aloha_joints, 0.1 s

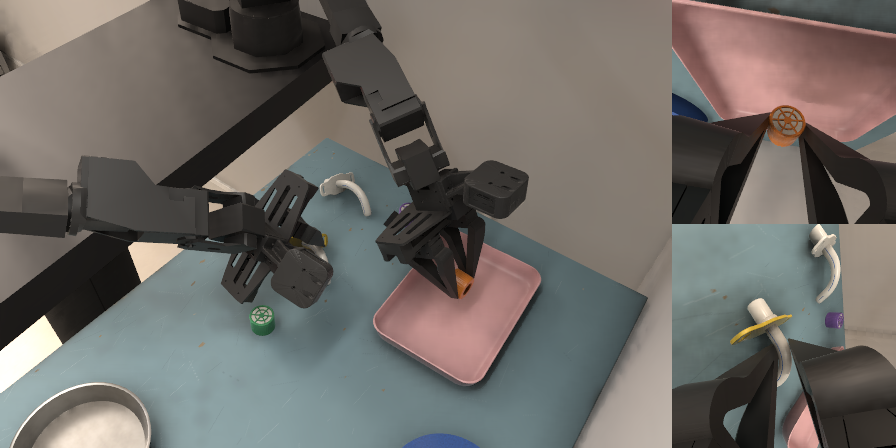R joints 52 49 64 30 27 43, 438 94 851, 23 67 -71, 12 70 70, 11. L joints 36 46 59 -20 46 37, 613 130 874, 54 -9 -84, 16 99 0, 27. Camera 716 -282 1391, -38 57 -73, 83 56 1
[0.629, 0.810, 1.027, -0.345, 0.809, 0.648, 0.41, 0.912, 0.854, 1.116, 0.525, 0.473, 0.744, 0.17]

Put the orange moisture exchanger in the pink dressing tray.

[0.629, 0.825, 1.034, -0.348, 0.785, 0.650, 0.34, 0.912, 0.854, 1.116, 0.525, 0.473, 0.744, 0.37]
